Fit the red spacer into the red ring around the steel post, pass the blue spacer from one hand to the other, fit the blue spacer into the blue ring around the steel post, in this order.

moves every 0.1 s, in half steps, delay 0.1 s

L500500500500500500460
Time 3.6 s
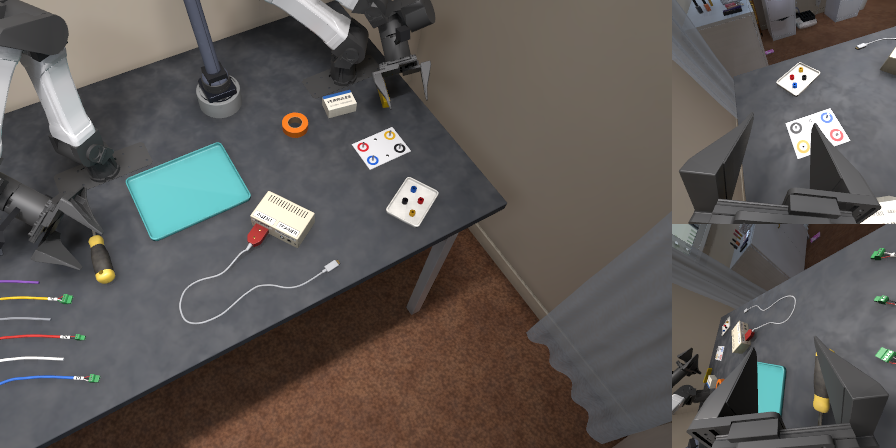C560 R400708353581550470444555438075 L547709443523551417404527490075

L499498498504504494460
L500494494510512486462
L499490485517524475500
L499486479524536465500
L499486473530544456500
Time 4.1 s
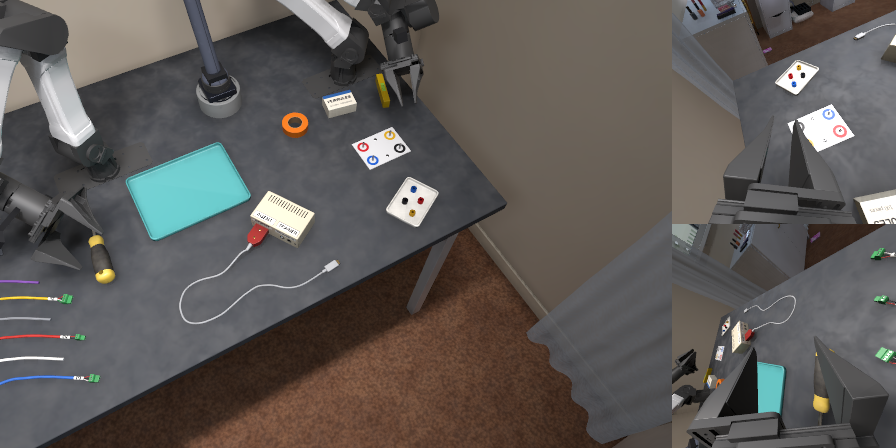C560 R400708353581550470444555438075 L547708441521555419407536500026

L503490470532546451500
L505494469532548451500
L506498468530550452500
L508500468529552453500
L510502465528552451500
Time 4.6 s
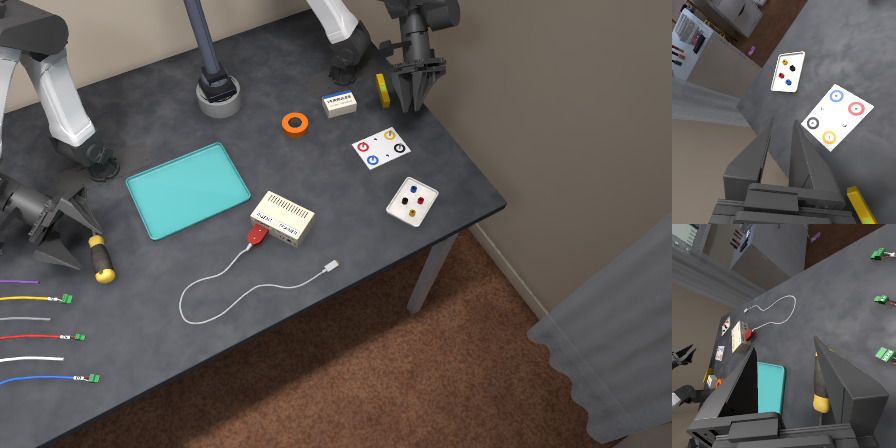C560 R400708353581550470444555438075 L547706435514566426431560540026

L511504465527554453500
L513508462527554453500
L513508462525554454500
L512510460525554454500
L514512460525556454500
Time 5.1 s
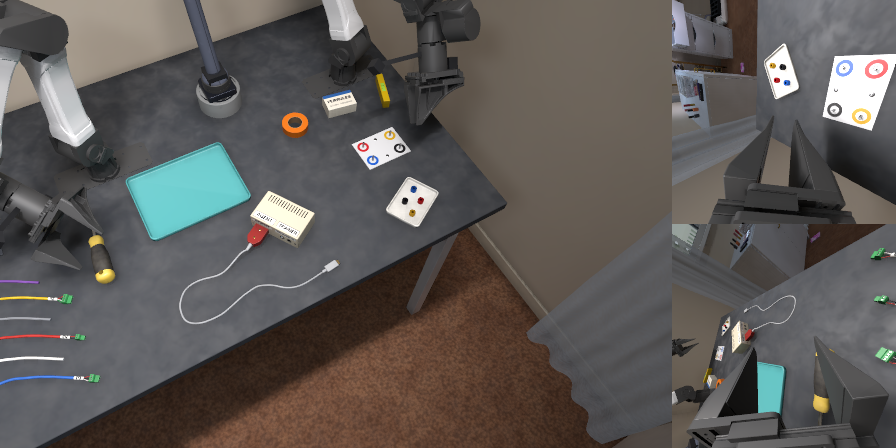C560 R400708353581550470444555438075 L549708427511575435477566572026

L515514457525556454500
L515516455524556456500
L513518451524558456500
L514520447522558457500
L511522444522558457500
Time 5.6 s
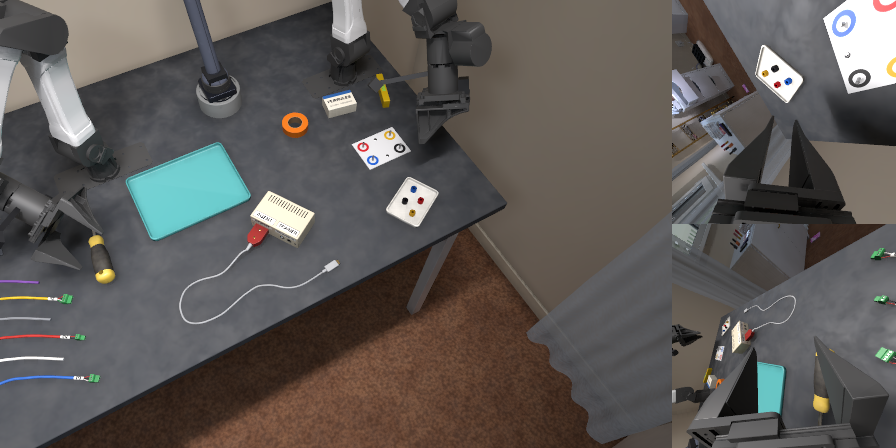C560 R400708353581550470444555438075 L552711418512582444530551580026

L508526442522558457500
L505528439522558457500
L503534438522560457500
L500540437520560458500
L498546442519554462500
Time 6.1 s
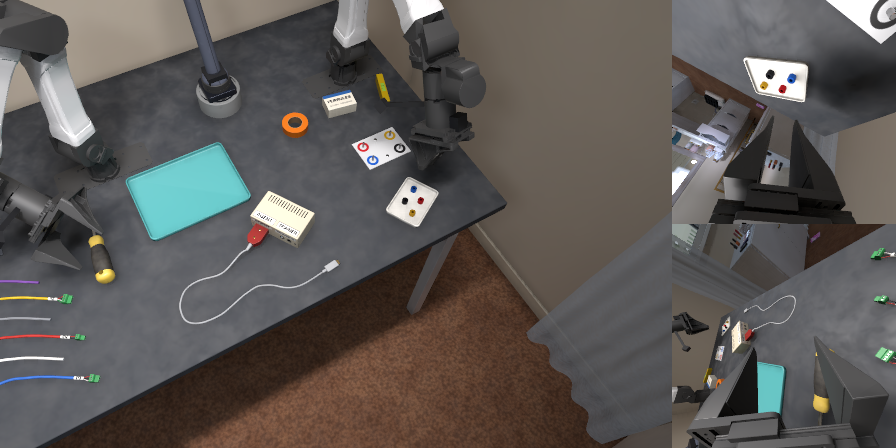C560 R400708353581550470444555438075 L554717405516586451574523563026

L498548448515544468500
L498542463511532477500
L498534480
L499522492503510495500
L501512496
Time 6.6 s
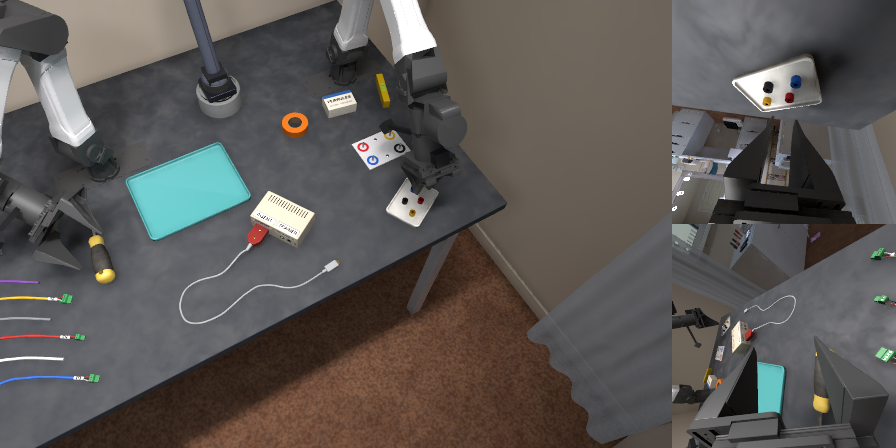C560 R400708353581550470444555438075 L553726398519587454590503543026

hold
hold
L499510503502500499500
L501518504
L504526507504500501500
L504534507504500501500
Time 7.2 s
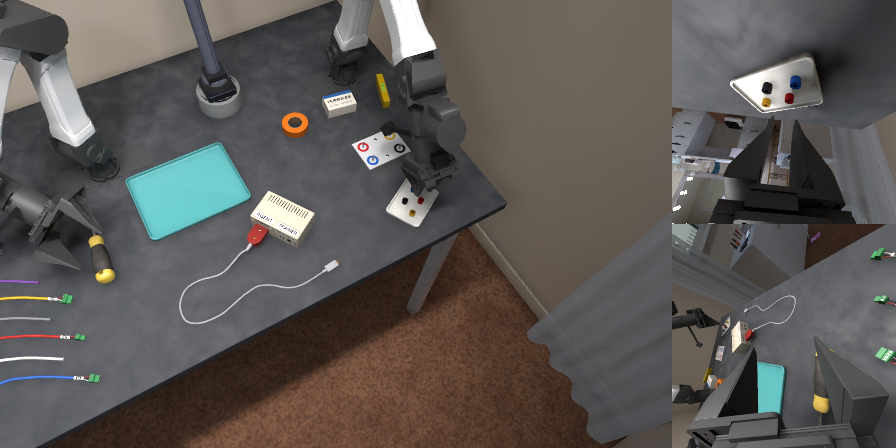C560 R400708353581550470444555438075 L553727397519587454591502542026

L506536506
L506534504
L503530503
L503524501
L504518501
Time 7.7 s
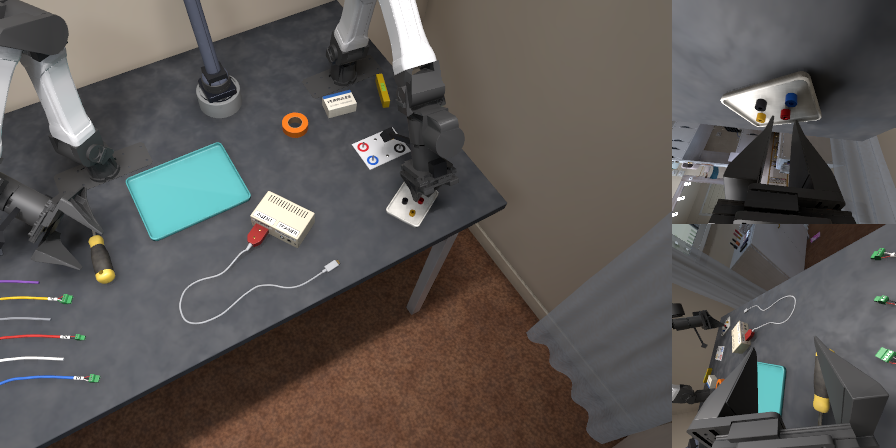C560 R400708353581550470444555438075 L554733398519587455591502542026

L503512501
L501508502502500499500
hold
L503506503502500499474
hold
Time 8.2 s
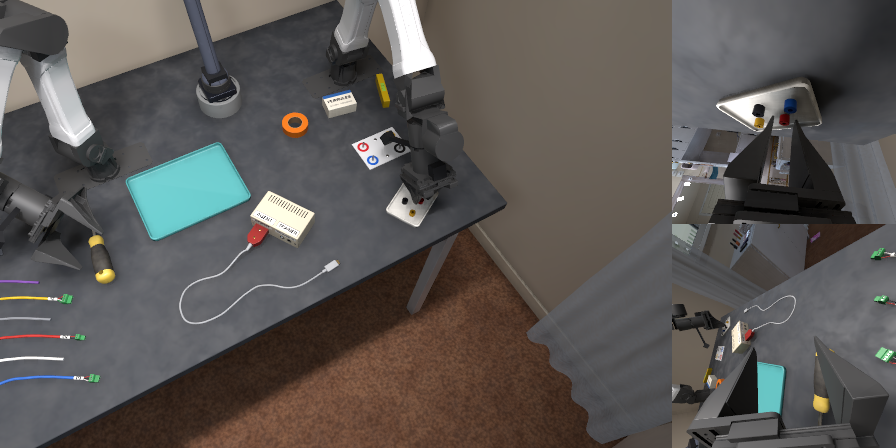C560 R400708353581550470444555438075 L554735398519587455591501542026

hold
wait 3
L498486501500500500500
L494464502
L487438511499502498500
L475420519497506499500
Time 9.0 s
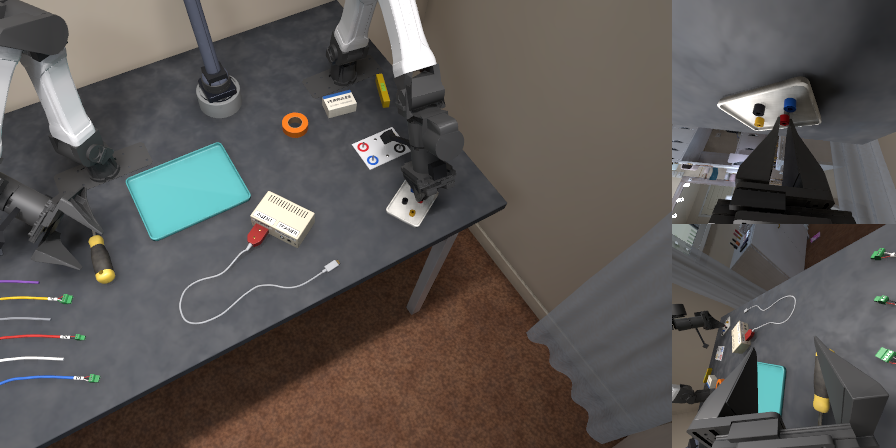C560 R400708353581550470444555438075 L554734398519588456591501542012

L453416537497510499500
L437424557498512501500
L424442576500514500500
L421464591501514502500
L418486601503516501500
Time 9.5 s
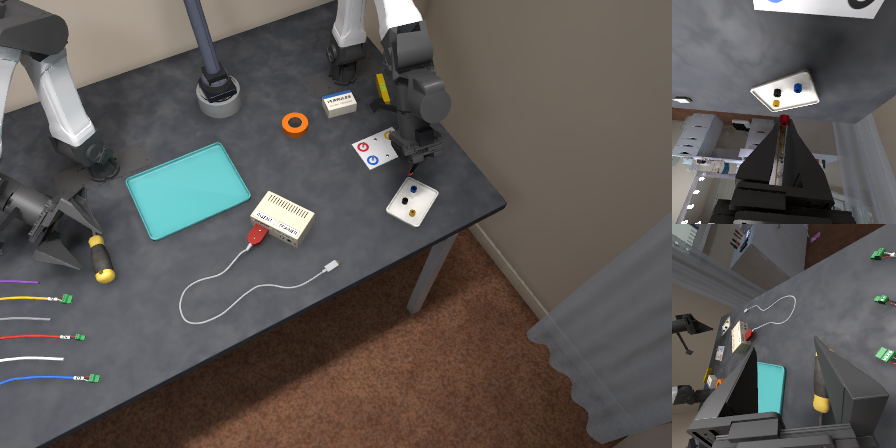C560 R400708353581550470444555438075 L544718407516587453593502536012

L418504603501516502500
L424524597500516500500
L438542588500516500500
L454556570500512500500
L470562550500508500500
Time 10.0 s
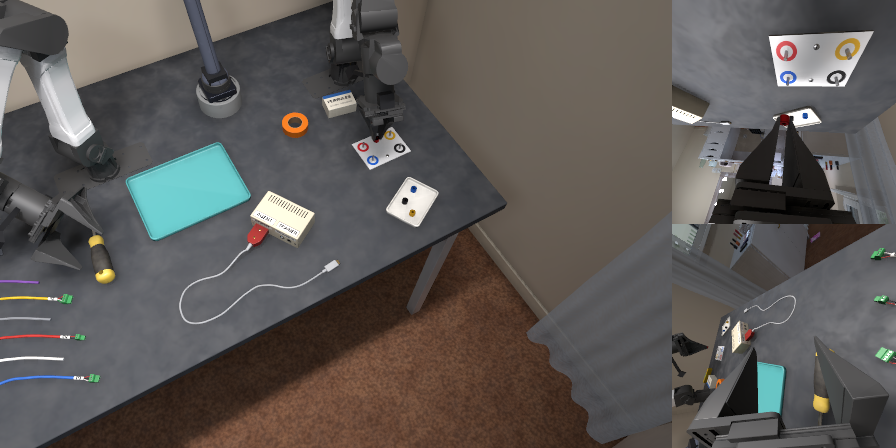C560 R400708353581550470444555438075 L528719427510587451597502524012

L483552531
L493540517502502499500
L496522508
L499510503
hold
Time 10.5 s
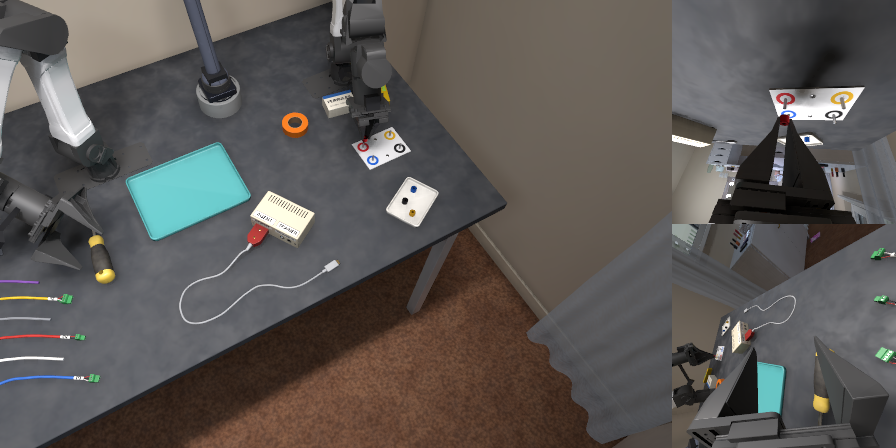C560 R400708353581550470444555438075 L524729434508587452598502521012

hold
L498508501
L498514501501500502500
L497516503
L495516504503502503500
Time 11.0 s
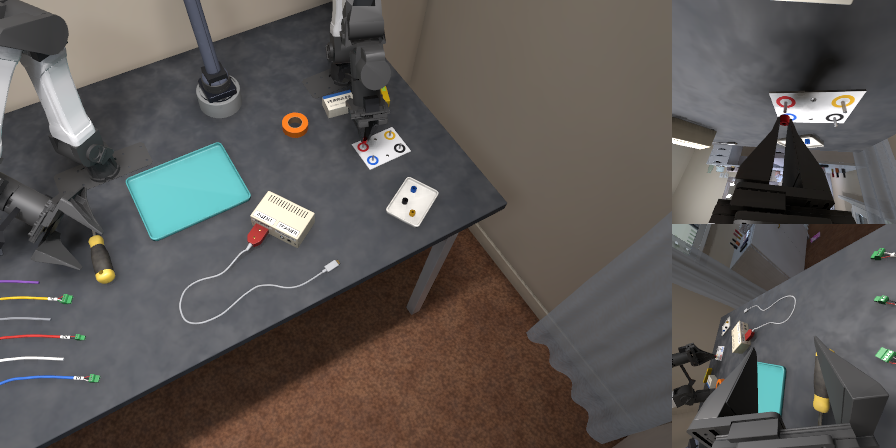C560 R400708353581550470444555438075 L524730434508587452598503521012

L497514505505500503500
L498514507507500502500
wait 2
L501508504503500501500
L504502501502498499500
L505502503
L505502503
